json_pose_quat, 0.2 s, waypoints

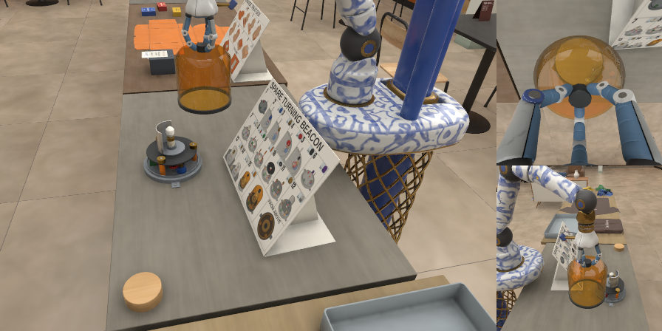R 499 -136 323, 0 0 -100, 50 87 0, 28, tips 0 -20 146, 19 11 146, -21 13 146. Base. Camera 633 984 722, -20 -77 -60, -97 22 4
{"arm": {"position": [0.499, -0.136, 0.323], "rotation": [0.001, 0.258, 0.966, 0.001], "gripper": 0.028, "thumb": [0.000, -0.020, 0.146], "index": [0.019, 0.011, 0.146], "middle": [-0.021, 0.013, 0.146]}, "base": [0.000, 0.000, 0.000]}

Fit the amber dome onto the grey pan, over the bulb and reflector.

{"arm": {"position": [0.553, -0.076, 0.353], "rotation": [0.001, 0.244, 0.970, 0.003], "gripper": 0.014, "thumb": [0.000, 0.011, 0.127], "index": [-0.019, -0.011, 0.115], "middle": [0.018, -0.011, 0.115]}, "base": [0.000, 0.001, 0.000]}
